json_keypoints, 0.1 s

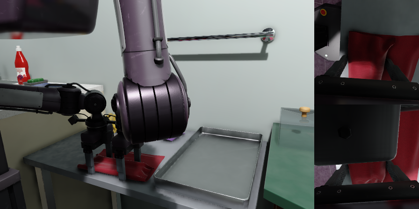R 290 -50 735, 0 0 -100, 100 7 0, 90. L 283 61 735, 0 1 -100, 100 7 0, 90. Base. Camera -257 -432 1104, 86 44 -25, 44 -90 -4
{"right": {"points": [289.9, -50.4, 855.3, 235.4, -53.8, 735.1, 345.1, -45.9, 735.5]}, "left": {"points": [283.0, 60.2, 854.9, 337.7, 64.6, 734.9, 228.1, 57.4, 735.0]}, "base": [0.0, 0.0, 0.000]}

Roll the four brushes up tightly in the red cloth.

{"right": {"points": [285.8, -50.6, 854.9, 235.8, -53.7, 734.7, 336.5, -46.4, 735.0]}, "left": {"points": [278.7, 60.3, 854.4, 330.0, 64.3, 734.4, 227.3, 57.6, 734.4]}, "base": [0.1, 0.1, 0.000]}
